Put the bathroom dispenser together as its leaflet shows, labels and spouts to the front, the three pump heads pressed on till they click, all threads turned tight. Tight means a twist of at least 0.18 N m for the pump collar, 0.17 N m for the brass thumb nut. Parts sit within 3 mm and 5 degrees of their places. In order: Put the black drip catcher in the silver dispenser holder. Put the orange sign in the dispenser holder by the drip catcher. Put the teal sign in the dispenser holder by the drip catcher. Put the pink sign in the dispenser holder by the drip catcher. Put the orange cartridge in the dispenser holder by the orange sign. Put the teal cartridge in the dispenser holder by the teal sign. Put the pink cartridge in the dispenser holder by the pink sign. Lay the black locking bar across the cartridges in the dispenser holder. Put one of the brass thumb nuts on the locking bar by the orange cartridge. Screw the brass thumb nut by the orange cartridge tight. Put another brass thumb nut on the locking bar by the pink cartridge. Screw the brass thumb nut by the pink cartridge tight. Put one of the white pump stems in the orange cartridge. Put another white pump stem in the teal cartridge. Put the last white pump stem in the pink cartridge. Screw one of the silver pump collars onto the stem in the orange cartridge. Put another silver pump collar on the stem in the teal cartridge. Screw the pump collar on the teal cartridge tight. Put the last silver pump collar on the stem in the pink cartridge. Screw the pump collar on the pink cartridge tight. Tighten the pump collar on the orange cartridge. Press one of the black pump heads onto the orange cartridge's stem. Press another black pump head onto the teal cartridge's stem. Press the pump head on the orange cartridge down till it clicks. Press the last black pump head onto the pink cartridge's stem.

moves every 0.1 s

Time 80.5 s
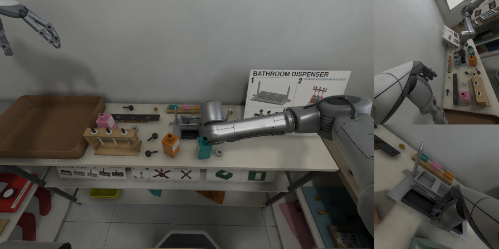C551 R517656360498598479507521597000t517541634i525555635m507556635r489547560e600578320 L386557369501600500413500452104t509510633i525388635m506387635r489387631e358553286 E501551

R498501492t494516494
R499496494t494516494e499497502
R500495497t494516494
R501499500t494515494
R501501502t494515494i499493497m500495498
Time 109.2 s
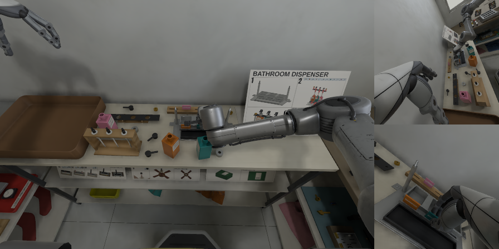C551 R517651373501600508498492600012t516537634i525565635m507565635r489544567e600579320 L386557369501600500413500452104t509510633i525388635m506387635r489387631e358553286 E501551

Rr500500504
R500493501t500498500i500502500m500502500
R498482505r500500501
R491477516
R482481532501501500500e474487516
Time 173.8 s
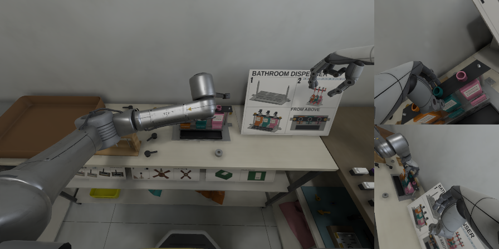C551 R605580353500600500444500583036t514524634i526577636m507577635r489543571e648515251 L516632383501600502500502400037t514477634i525424635m507424635r489453560e433596322 E501551

Li500499500m500499500
Lt500500499i500499500m500498500
Lt500502500i500498500m500497500
Lt499505500i500494500m500493500r500501502
Lt499504500i500495500m500493500r500503506
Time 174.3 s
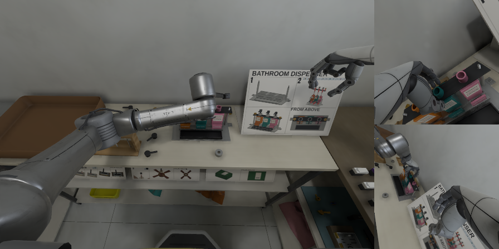C551 R605580353500600500444500583036t514524634i526577636m507577635r489543571e648515251 L516632383501600501500501400046t514480634i526419636m507418635r489454561e433596322 E501551

Lt500502500m500496500r500503507
Lm499500500r500502507
Lm500501500r500501505
Lm500501500r500500503
Lr500500502
hold
Li500502500m500501500
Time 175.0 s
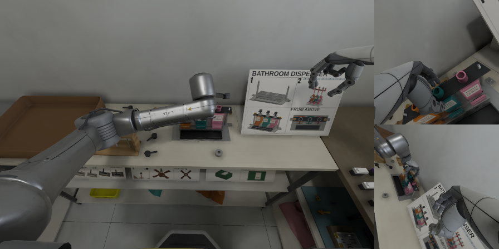C551 R605580353500600500444500583036t514524634i526577636m507577635r489543571e648515251 L516632383501600501500501400048t513481634i526417636m507417635r489457571e433596322 E501551

L497490499500499500500t501496500i500505500m500504500e500492504
L493478501500497500500i500505500m500505500
L482471506500492500500t501496500m500504500
L469471512500485500500t500499500i500502500m500501500
L459484516500480500500t500493499i500505499m500503499r500500498
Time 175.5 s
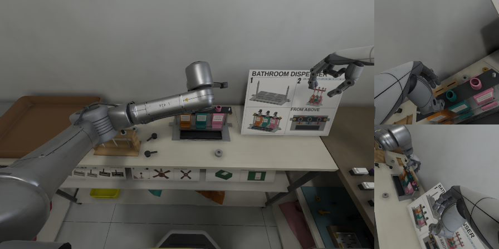C551 R605580353500600500444500583036t514524634i526577636m507577635r489543571e648515251 L511623385501600502509501400039t514477634i526423636m507422635r489457571e431592324 E501551

L453500518499478501500t500500501i500500499m500501500r499500500e490499499
L451511519499477501500t500498500i500501500m500502500r500500501e490502498
L451514520500477501500t500502501i500497501m500499501r500500501e491504497
L452516519500477500500e493505496
L452516518500477500500t500501500i500499500m500499500e495503497
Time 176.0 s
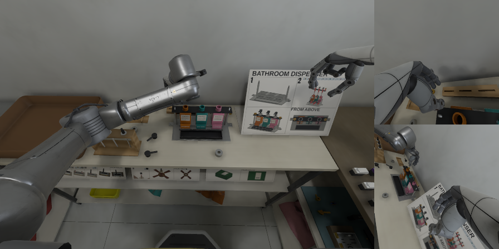C551 R605580353500600500444500583036t514524634i526577636m507577635r489543571e648515251 L484626396500600500552500414037t514476634i526423636m507423635r489457571e425593323 E501551

L452517518500477501500e497502498
L453519518500477501500
L457526517500479501500
L463533514501483501500
L472536510501487501500
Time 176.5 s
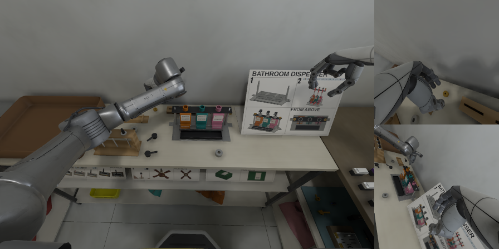C551 R605580353500600500444500583036t514524634i526577636m507577635r489543571e649515251 L461639406500600499580500440037t514476634i526423635m507423635r489457571e424596321 E501551

L481534506501491500500
L489528502501495500500
L494520500
L497510500501499500500
hold
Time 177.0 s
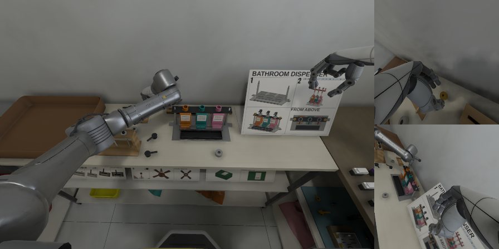C551 R605580353500600500444500583036t514524634i526577636m507577635r489543571e649515251 L455652408500600500585500448037t514476634i526423635m507423635r489457571e427600319 E501551

L500500499
Le501496503
hold
hold
L500504498
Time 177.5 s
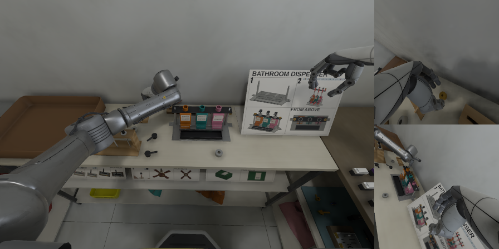C551 R605580353500600500444500583036t514524634i526577636m507577635r489543571e649515251 L455653408500600500586500448037t514476634i526423635m507423635r489457571e427599320 E501551

L500509498
L500511498
L500510499500500500500
L500508499
L499505499
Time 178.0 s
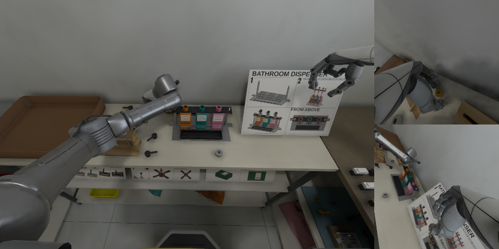C551 R605580353500600500444500583036t514524634i526577636m507577635r489543571e649515251 L455658408500600500586500448037t514476634i526423635m507423635r489457571e429601319 E501551

L499502498
L499500498
hold
hold
Lt500498500i500502500m500502500
Lt501495500i500505500m500505500
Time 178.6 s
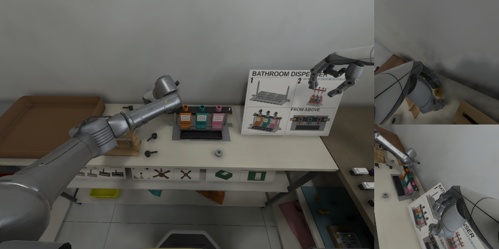C551 R605580353500600500444500583036t514524634i526577636m507577635r489543571e649515251 L455659408500600500586500448035t514475634i526424635m507424635r489457571e429601319 E501551

hold
Lt501496500i500505500m500505500
Lt501496500i500505500m500505500
Li500505500m500505500
Lt501497500i500505500m500505500
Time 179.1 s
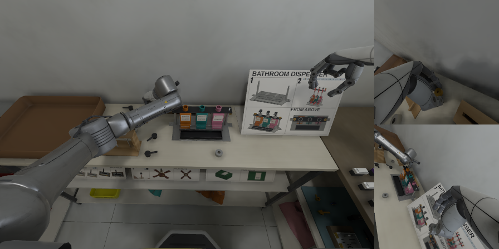C551 R605580353500600500444500583036t514524634i526577636m507577635r489543571e649515251 L455659408500600500586500448020t515468634i526432635m507432635r489457571e429601319 E501551

Lt501497500i500505500m500505500
Lt501496500i500505500m500505500
Lt500499500i500501500m500501500
Lt500494499i499502499m500502499r500500499
Lt501489497i499505498m499504498r500500497
Lt501487496i499506498m499505497r500500497
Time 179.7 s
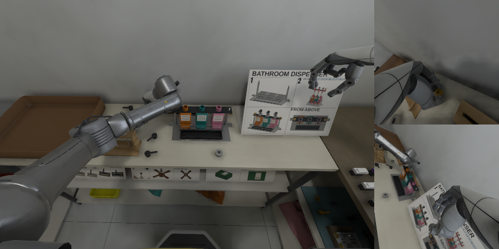C551 R605580353500600500444500583036t514524634i526577636m507577635r489543571e649515251 L455659408500600500586500448016t516467634i526435636m507435636r489457570e429601319 E501551

Lt501488496i499506498r500500497
Lt501488497i499508498m500507498r500500497
L499499499t501488497m500507498r500500497
Lt500488497r500500497
L499498499t501488497m500507497r500499497
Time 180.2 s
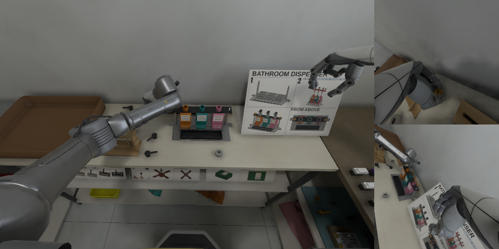C551 R605580353500600500444500583036t514524634i526577636m507577635r489543571e649515251 L455659408500600500586500448014t516466634i526437636m506436635r489457565e429601319 E501551

L499492499t501488497i498506498r500499497
L500485498500501500500t501487496r500499497
L504475494500504500500t501487496r500499498
L510467490500508500500t500487496
L517462484500514500500t500488496r500498499e484493501
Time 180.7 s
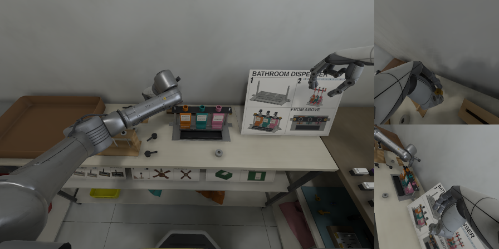C551 R605580353500600500444500583036t514524634i526577636m507577635r489543571e649515250 L457651406500600500583501445014t516466634i526436636m506436635r489455561e425600319 E501551

L523460478499519500500t500488496e482492501
L528461474499522500500t500488496e484493501
L531463473499524500500t500488496e487493501
L531463472499524500500t500488497e490491503
L530464473499524500500t500488497e492489504
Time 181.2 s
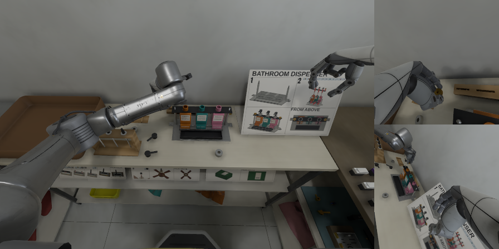C551 R605580353500600500444500583036t514524634i526577636m507577635r489543571e649515251 L473629393499600501554501416014t516466634i526436636m506436635r489453560e416596319 E501551

L529472474499523499500t500488497e495491504
L525481477499520499500t500487496
L517495483499515500500t500487496
L510505490499509500500t500488496
L504506495t500488496
